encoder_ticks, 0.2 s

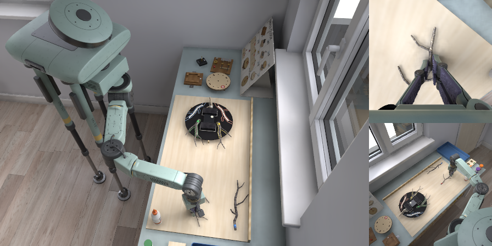R joints 62 96 -91 73 -85 90 48, 786 -271 27, 1 0 -100, -61 -79 0, 8. Torso joints 573. Base. Camera 1064 -716 1338, -34 51 -79, 87 50 -5
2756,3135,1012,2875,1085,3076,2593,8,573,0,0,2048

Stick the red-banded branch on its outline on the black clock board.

2755,3145,1019,2872,1093,3086,2591,0,573,0,0,2048
